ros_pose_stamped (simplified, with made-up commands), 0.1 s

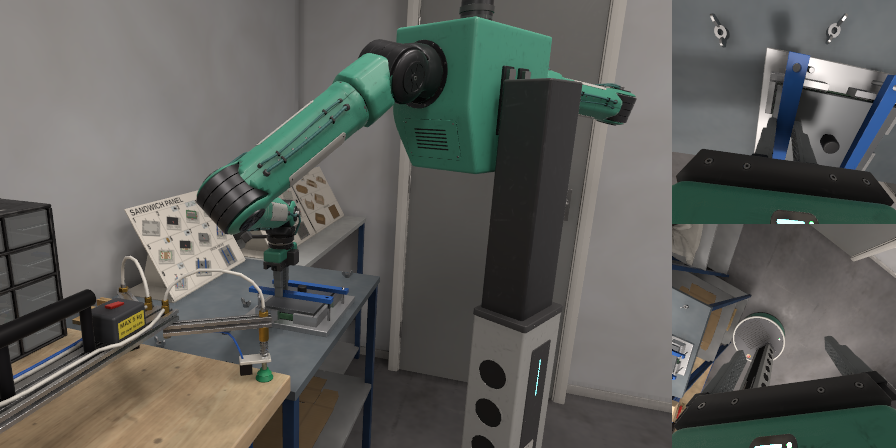R 285 -488 462, -1 0 -100, -35 -94 0, 110. L 376 302 88, -1 -1 -100, 51 -86 0, 22. Base. Camera -576 971 550, 72 -65 -24, -67 -75 2
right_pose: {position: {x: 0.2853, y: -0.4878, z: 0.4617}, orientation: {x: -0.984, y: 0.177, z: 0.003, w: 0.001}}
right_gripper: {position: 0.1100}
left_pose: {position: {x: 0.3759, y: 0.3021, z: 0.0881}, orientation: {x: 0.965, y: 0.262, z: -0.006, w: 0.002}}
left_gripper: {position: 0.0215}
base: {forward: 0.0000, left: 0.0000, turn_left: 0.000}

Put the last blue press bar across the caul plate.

right_pose: {position: {x: 0.2852, y: -0.4880, z: 0.4617}, orientation: {x: -0.984, y: 0.177, z: 0.002, w: 0.001}}
left_pose: {position: {x: 0.3842, y: 0.2833, z: 0.0915}, orientation: {x: 0.967, y: 0.253, z: -0.006, w: 0.002}}
left_gripper: {position: 0.0000}
base: {forward: 0.0001, left: -0.0001, turn_left: 0.000}
